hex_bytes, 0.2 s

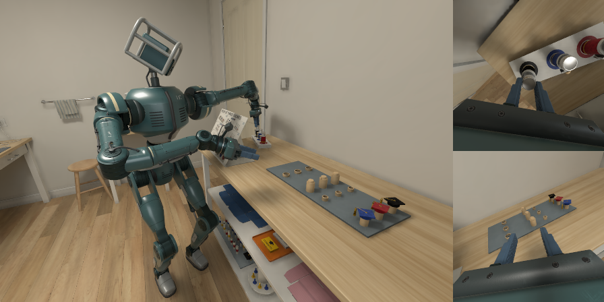R 96 293 750, 94 34 6, 6 3 -100, 48. L 220 364 1548, 11 99 1, -52 7 -85, 26. Base. Camera 484, -2 34 94, 100 5 0

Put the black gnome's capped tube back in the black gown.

8008008008008008008FE7F780480E7E17DC7FFD9D800800800
